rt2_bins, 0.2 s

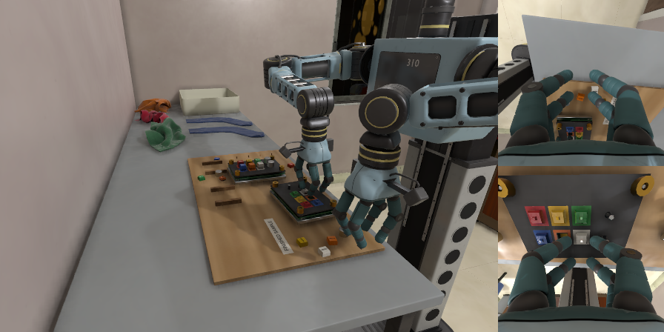R 348 18 53, -7 -1 -100, 7 -100 0, 24, tips 18 -20 131, 19 20 131, -19 16 131, -19 -16 131. L 381 271 91, 0 0 -100, 100 9 0, 22, tips 19 19 132, 19 -19 131, -19 -19 131, -19 19 131. Base. Camera 693 629 403, -25 -89 -39, -96 27 0

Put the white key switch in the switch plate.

0 128 128 128 128 128 128 201 128 130 128 128 126 128 128 128 128 128 128 128 128 128 128 128 128 128 204 128 128 128 128 128 128 128 128 128 128 128 128 128 128 128
